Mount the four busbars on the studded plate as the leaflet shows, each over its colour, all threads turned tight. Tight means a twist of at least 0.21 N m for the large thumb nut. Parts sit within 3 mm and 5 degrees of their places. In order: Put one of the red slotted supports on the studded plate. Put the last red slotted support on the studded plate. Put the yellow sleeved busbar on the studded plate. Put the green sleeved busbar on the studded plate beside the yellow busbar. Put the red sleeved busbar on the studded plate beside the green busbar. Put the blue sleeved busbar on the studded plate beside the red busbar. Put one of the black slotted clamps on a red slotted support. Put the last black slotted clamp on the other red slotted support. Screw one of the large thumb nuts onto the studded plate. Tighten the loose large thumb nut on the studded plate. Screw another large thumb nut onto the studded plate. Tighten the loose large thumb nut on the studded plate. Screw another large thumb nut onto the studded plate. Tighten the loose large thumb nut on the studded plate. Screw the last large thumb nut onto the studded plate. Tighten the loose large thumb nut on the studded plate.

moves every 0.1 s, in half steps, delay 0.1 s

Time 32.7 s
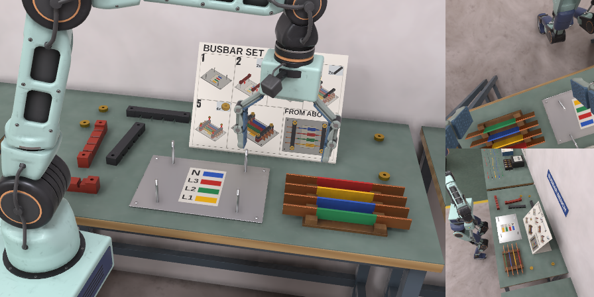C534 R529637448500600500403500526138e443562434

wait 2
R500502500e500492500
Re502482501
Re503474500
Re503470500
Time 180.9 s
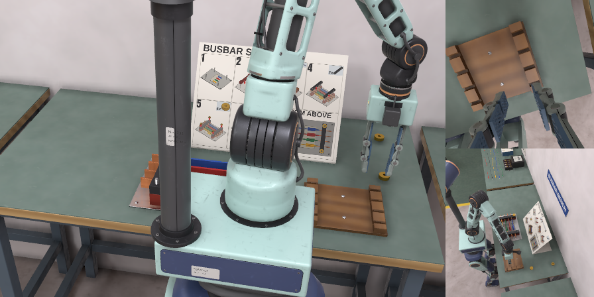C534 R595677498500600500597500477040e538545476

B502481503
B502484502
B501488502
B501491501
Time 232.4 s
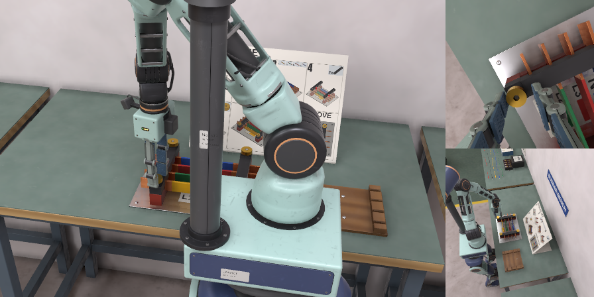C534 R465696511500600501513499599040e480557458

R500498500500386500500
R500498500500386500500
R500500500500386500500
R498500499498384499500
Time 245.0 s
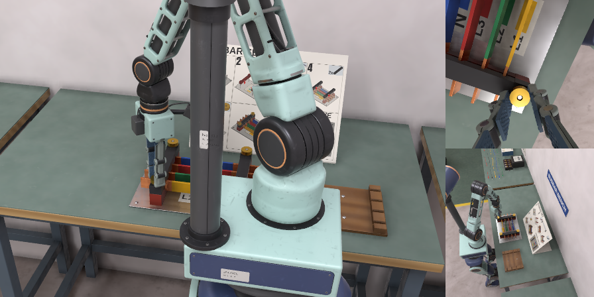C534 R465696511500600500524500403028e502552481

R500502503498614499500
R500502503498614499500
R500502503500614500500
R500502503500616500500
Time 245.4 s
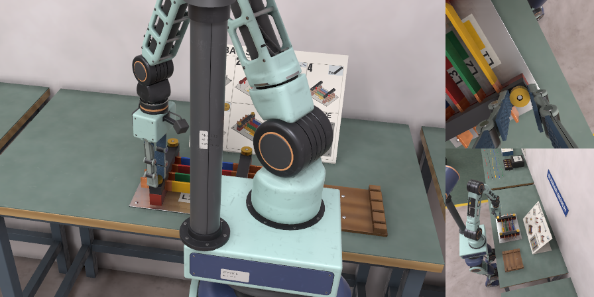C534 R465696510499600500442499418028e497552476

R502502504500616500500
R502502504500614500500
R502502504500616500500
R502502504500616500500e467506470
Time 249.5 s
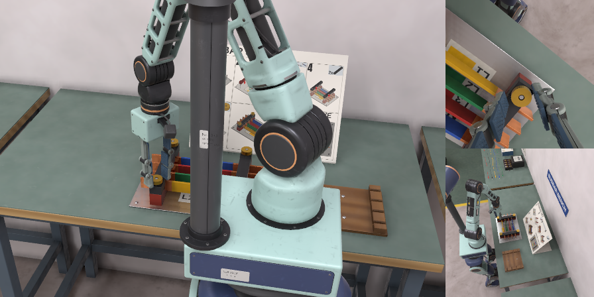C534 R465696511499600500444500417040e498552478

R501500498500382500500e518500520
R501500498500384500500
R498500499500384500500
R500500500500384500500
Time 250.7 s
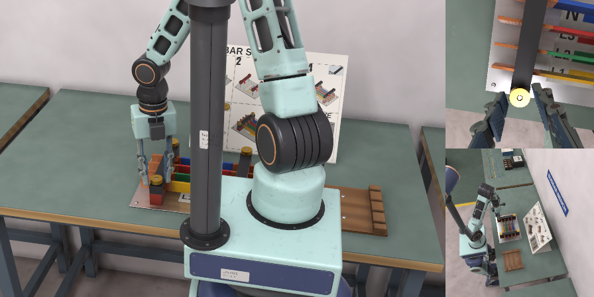C534 R465696511501600500589499546040e512555494

R501500498500466500500
hold
R500500500
hold
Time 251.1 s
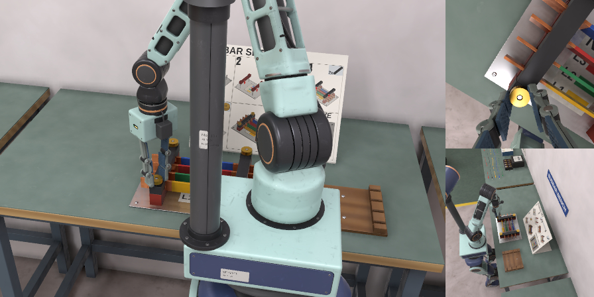C534 R465696511501600501577499564027e513555494

hold
hold
hold
R500500500500550500500
R500500500500598500500
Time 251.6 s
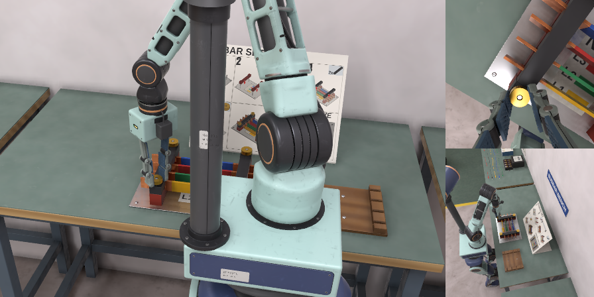C534 R465696511501600501580499560027e512555493

R500500500498616499500
R502500501498618499500
R502502501500620500500
R502502501501620498500
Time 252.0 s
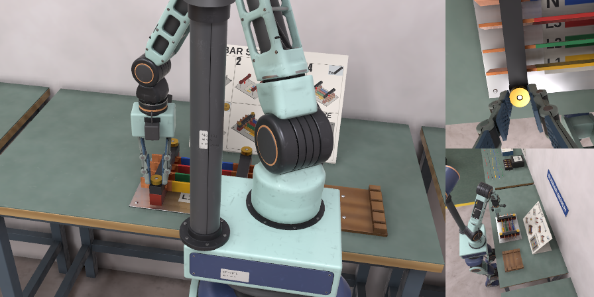C534 R465696511500600499598499478027e507553488

R502502501501616498500
R502502501501620498500
R502502501498620499500e471496472
R502502501498618499500
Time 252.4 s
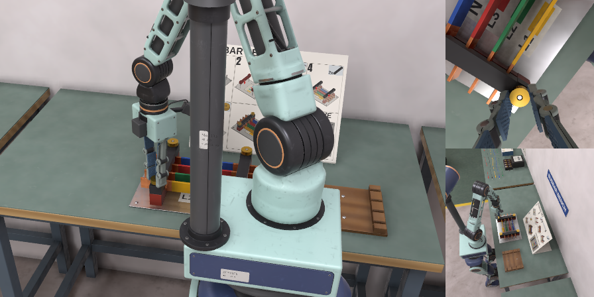C534 R465696511500600499544500410027e502552482

R502502501500618497500
R500502503500618497500
R500502503498618499500
R502502504500616500500
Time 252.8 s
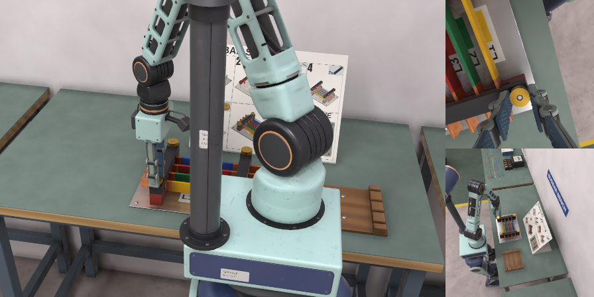C534 R465696510499600500459499409027e497552477

R502502504500618500500
R502502504500616500500
R502502504500618500500
R502502504500618500500
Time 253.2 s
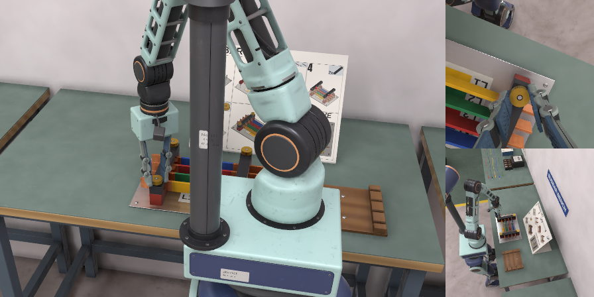C534 R465696510499600500403499475027e492553471

R502502504500618500500
R504502505500620500500
R504502505501616498500e467512467
R504502505501618498500
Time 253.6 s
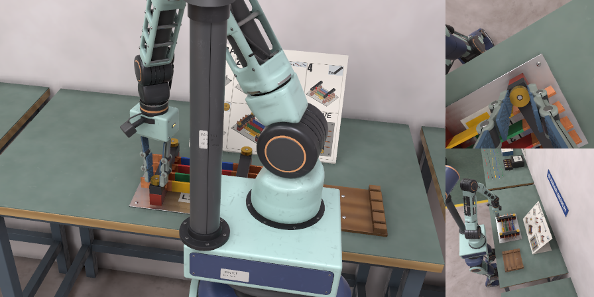C534 R465696510499600500419499559027e486554465

R504502505501620498500
R504502505501616498500
R504502505501592498500
R504500505501570498500
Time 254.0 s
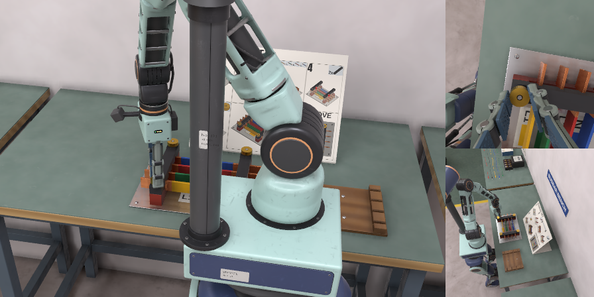C534 R465697510499600500490500600027e481557459

R500500500500492500500
hold
hold
hold
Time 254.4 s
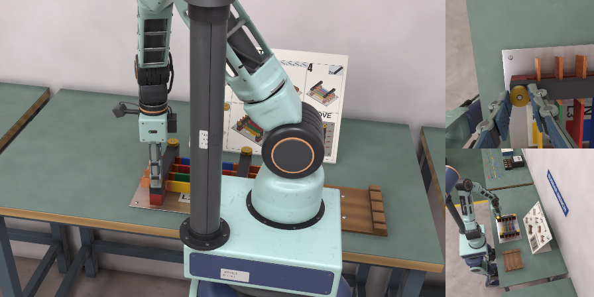C534 R465697510499600500495500600027e481557460

hold
R502500501500512500500
R502500501500524500500
R500500500500522500500
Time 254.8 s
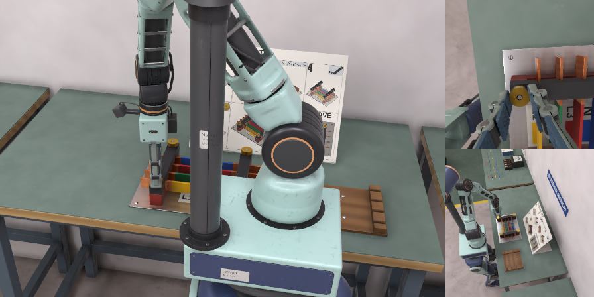C534 R465697510499600500499500600027e481557459

hold
hold
R499500502500504500513
hold
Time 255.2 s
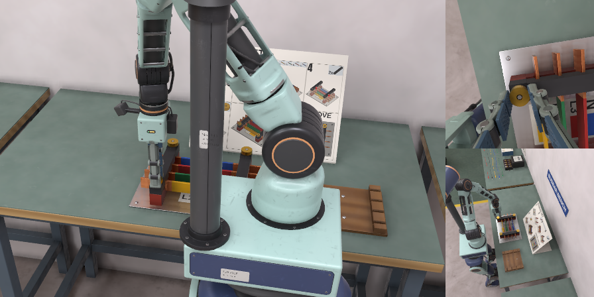C534 R465697510500600500505500600027e480557459

hold
R501500498500500500500
R501496498
R500474500
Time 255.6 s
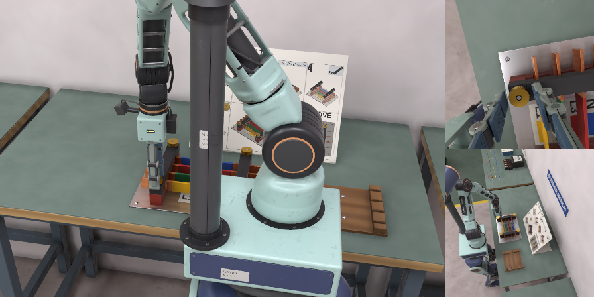C534 R465696510500600500506500600040e480557459

R500454500
R501466498e531478495
R500488500e531484519
R499500502e528488529
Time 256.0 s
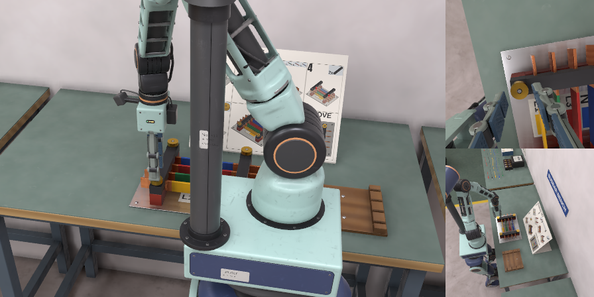C534 R465690510499600500506500600040e487553458

Re528488529
Re528490529
Re527492528
R498496499499500502540e529492525
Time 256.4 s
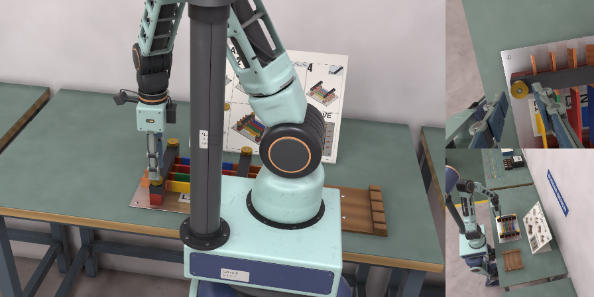C534 R465690510500600500506500600040e493550464

R498462499499500502540e547480503
R500422500500500500540e565468480
R501410498500500500536e569468475
R500422500e557478479
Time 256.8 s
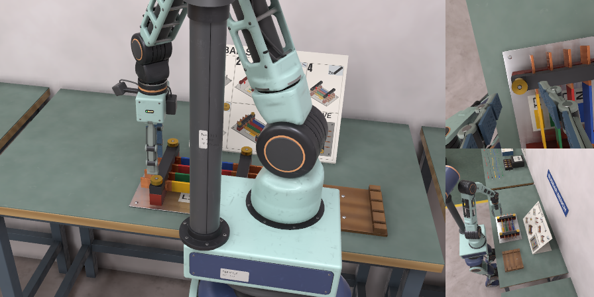C534 R465679510499600501506500600074e505545462

R499442502
R498458499
R498476499
hold
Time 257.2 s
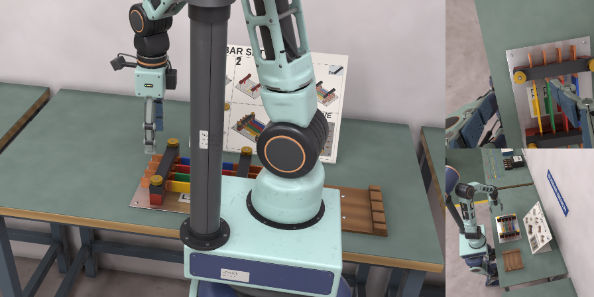C534 R465667510499600500506500600090e512543459

hold
hold
hold
hold
